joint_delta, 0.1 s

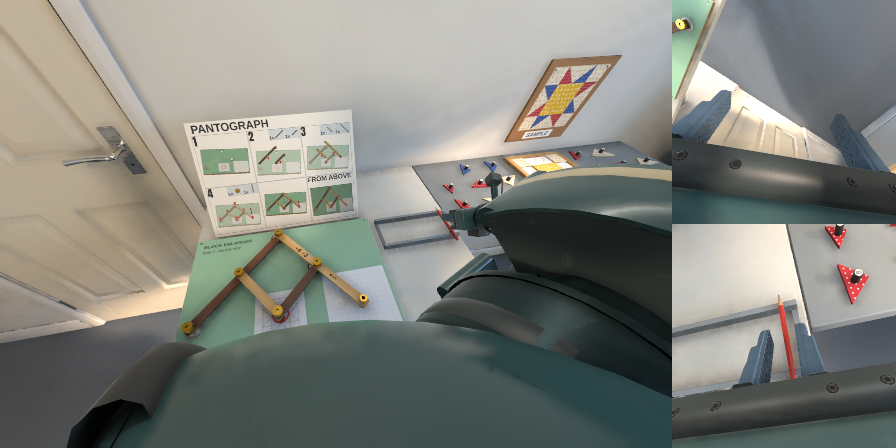R joints 86 123 -125 121 -164 24 71, 274 -560 58, 64 -29 -71, -41 -91 0, 26. L joints 125 69 -104 100 -75 106 -149, 415 379 330, 0 0 -100, 0 100 0, 110. Torso joints 444. Base. Head -35 49. Camera 94 -44 530, 54 -37 -75, -57 -82 0

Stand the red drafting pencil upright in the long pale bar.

R508499490496494499502500 B500500500
